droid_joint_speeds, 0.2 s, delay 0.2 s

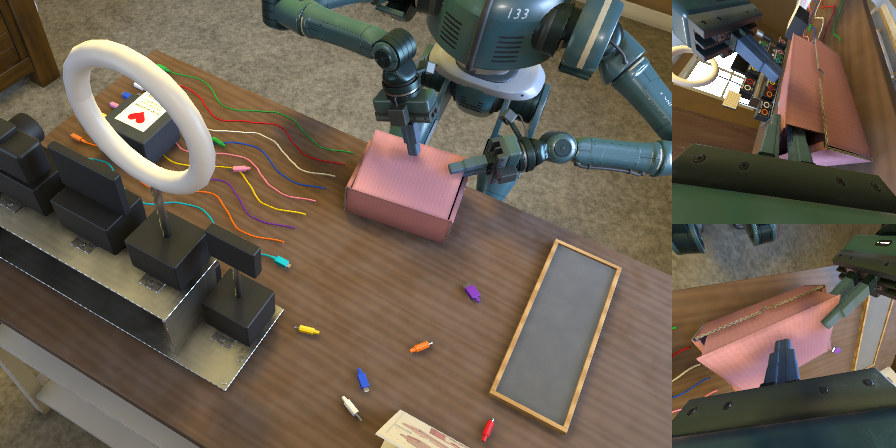R joints 96 31 -80 105 -81 78 -106, 435 -16 129, 8 37 -92, -3 93 37, 0. L joints 44 64 -61 136 -155 19 -34, 425 72 102, 59 -78 -19, -29 1 -96, 11. Torso joints 237. Base. Camera 1312 189 1007, -57 -23 -79, -44 89 6

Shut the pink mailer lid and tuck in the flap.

[-0.01, 0.00, -0.01, 0.01, -0.01, -0.01, 0.00, 1.00, -0.02, 0.25, 0.00, -0.04, 0.10, -0.29, -0.03, 0.84, 0.000, 0.000, 0.000, 0.00]
